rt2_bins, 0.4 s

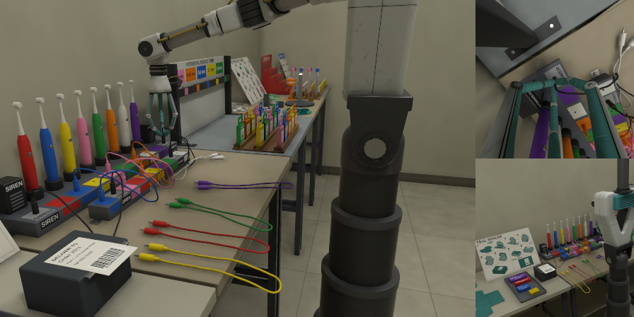R 668 -496 73, 0 0 -100, -49 87 0, 1, tips 0 -6 199, 7 3 199, -7 2 199. Base. Camera 46 644 391, 28 -91 -31, -96 -29 -1

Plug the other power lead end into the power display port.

0 128 128 131 128 128 128 255 128 123 129 133 130 129 124 131 130 128 128 128
